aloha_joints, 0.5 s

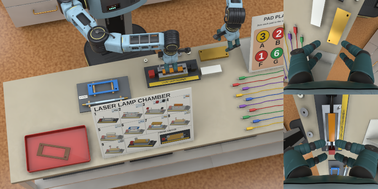R joints 100 -8 -87 61 -82 97 -99, 467 102 911, -1 0 -100, 98 -21 -1, 17, tips 19 -18 107, 19 16 106, -19 16 106, -19 -16 106. L joints 101 69 -85 92 -86 105 -149, 475 390 936, 1 0 -100, -99 -11 -1, 50, tips 18 33 131, 19 -33 131, -19 -32 131, -19 33 131. Torso joints 562. Base. Camera 1239 -310 2625, -36 13 -92, 36 93 -1
[1.766, 1.205, -1.485, 1.613, -1.492, 1.827, -2.608, 0.45, 0.018, 0.033, 0.131, 0.019, -0.033, 0.131, -0.019, -0.032, 0.131, -0.019, 0.033, 0.131, 1.738, -0.134, -1.514, 1.063, -1.432, 1.685, -1.720, 0.15, 0.019, -0.018, 0.107, 0.019, 0.016, 0.106, -0.019, 0.016, 0.106, -0.019, -0.016, 0.106, 0.562, 0.000, 0.000, 0.000]

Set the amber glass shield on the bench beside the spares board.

[1.766, 1.202, -1.485, 1.608, -1.491, 1.833, -2.607, 0.45, 0.018, 0.034, 0.131, 0.019, -0.033, 0.131, -0.019, -0.033, 0.131, -0.019, 0.034, 0.131, 1.714, -0.226, -1.538, 0.935, -1.461, 1.644, -1.763, 0.23, 0.019, -0.021, 0.109, 0.019, 0.021, 0.109, -0.019, 0.021, 0.109, -0.019, -0.021, 0.109, 0.562, 0.000, 0.000, 0.000]
